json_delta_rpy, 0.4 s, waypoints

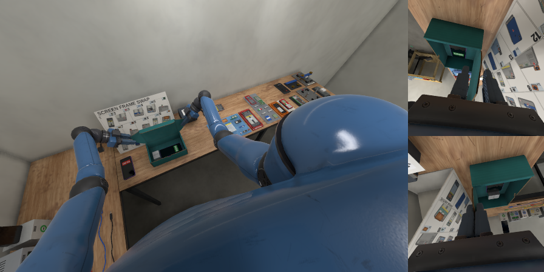R 641 -193 144, 5 70 -71, -100 8 0, 6. L 665 119 156, -6 -71 -71, 100 -8 0, 29. Base. Camera 91 -35 835, 48 -28 -83, -50 -87 0

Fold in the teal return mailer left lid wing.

{"right": {"position": {"x": 0.1, "y": 0.1, "z": -0.5}, "grip": 0.05}, "left": {"position": {"x": -0.9, "y": -11.7, "z": -11.2}, "rotation": {"roll": 0.0, "pitch": 0.0, "yaw": 0.2}}, "base": {"forward": -0.1, "left": 0.1, "turn_left": 0.0}}
